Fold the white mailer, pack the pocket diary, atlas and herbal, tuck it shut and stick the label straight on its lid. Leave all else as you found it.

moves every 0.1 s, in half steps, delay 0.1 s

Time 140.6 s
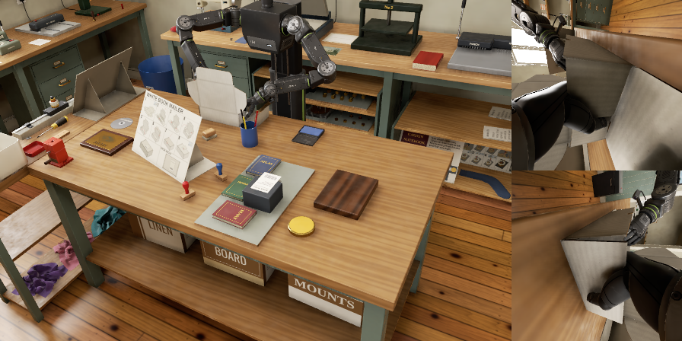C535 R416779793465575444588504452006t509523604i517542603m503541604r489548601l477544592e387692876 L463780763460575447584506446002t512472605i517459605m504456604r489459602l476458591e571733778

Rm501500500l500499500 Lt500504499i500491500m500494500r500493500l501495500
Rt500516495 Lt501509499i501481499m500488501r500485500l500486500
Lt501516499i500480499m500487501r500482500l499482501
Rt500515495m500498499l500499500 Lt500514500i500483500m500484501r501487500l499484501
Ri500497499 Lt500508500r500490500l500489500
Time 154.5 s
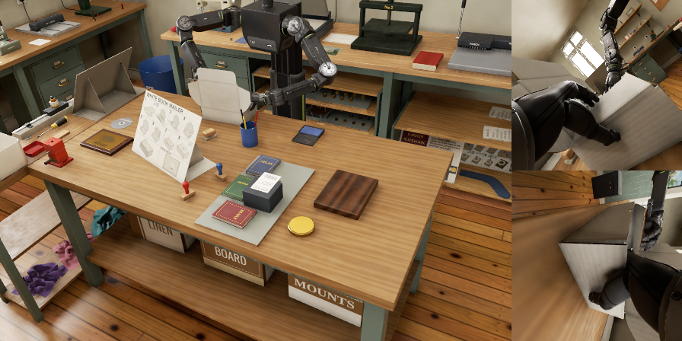C535 R416779793467575443588504453005t507526603i517543604m503543605r489548601l477544591e387693876 L465764767441577525570564469059t522498605i518427607m503427608r489430605l473424591e571735780

Lt492496500i500508499m500510497r500506498l502505501
Li500505499r500504498l501504500
Lt495497499i500504498
Lt495497499i500503499m500501500l500503500
Lt494497499l501504500
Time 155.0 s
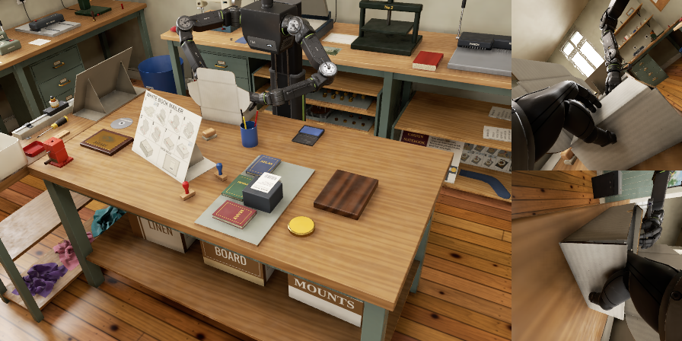C535 R416779793466576444588504453005t507525603i517543604m503543604r489548601l477544591e387693876 L465764768441577525570564469046t514497605i518439605m503439605r489438602l475431592e571735780

Lt495496499l501504500
L497502503494498493500t495495499l501503499e502486491
L495504505486494487500t496495499l501502499
L490508509475490476500t497495499
L488512511465488468500
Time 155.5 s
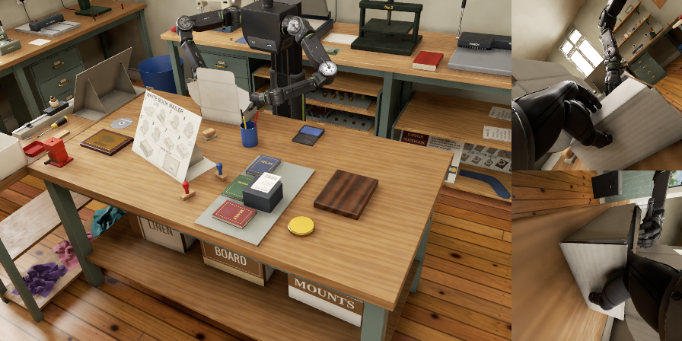C535 R416779793466576444588504453005t507525603i517543604m503543604r489548601l477544591e387693876 L465765768444580521573560468043t509494603i518440605m503439605r489438602l477436591e572732778

Rt499512497 L487518512455486464500
Rm500497499 L487522514447486464500
L489526515442484468500
L489528515439486473500i499500500
Rt499513496 L491530513439488479500
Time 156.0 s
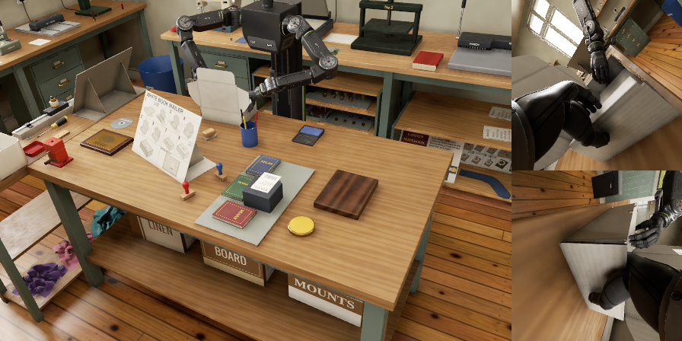C535 R416779793466576444588504453005t507525603i517543603m503543604r489548601l477544591e387693876 L464769769464593489588529462040t507492603i518440605m503439605r489438602l477437591e570722773

L490530511442490484500
L492526508452492490500
L493522506463494493500i501500501
L495514503477496498500
hold
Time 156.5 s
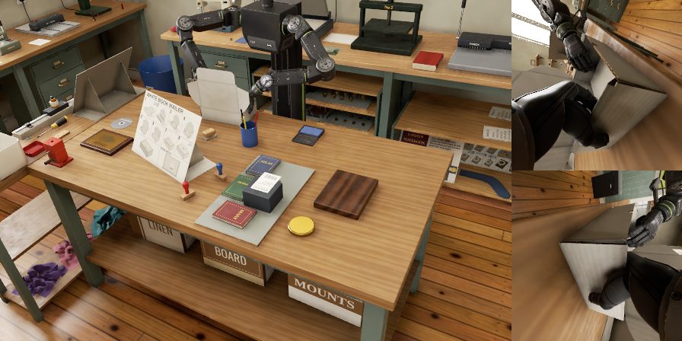C535 R416779793466576444588504453005t507525603i517543603m503543605r489548601l477544591e387693876 L463774769474586456592507461041t506493603i517440606m503439605r489438602l477437591e568728774

hold
hold
hold
hold
L502508499498500501500t507498501i500504499m500505500r500505500l500506500
L506510498496500501500
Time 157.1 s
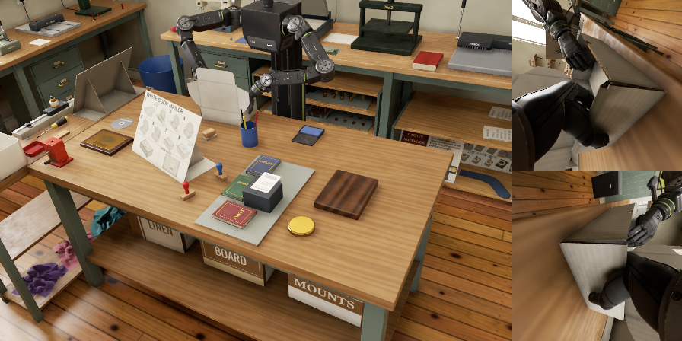C535 R416779793466576444588504453005t507525603i517543603m503543605r489548601l477544591e387693876 L463774769475585453592506461041t506493603i518440606m503440605r489439602l477438591e568728775

Rm501497498 L510512497494500502500m500505500r500505500
L514514496492500502500i500502500m500505500r500505500l500505500
L515516496t503498501m500505500r500505500l500505500
L515518496493498504500m500505500r500505500
L513518495493498504500t502491500i500505499m500502499r500504500l500503500
